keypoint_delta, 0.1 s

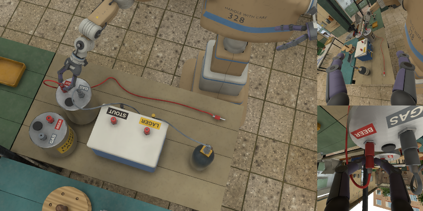R -415 1419 621, -50 68 -54, 71 -3 -71, 14, tips 0 -16 145, 0 14 145. L 465 1071 670, -90 43 0, 22 46 86, 126, tips 0 75 146, 0 -74 147. Base. Camera 1703, 2 94 35, 100 -2 0

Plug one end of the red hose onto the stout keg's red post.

R502513499512503491493504511t500536476i500452462 L499499500500501499500502499 B500500500
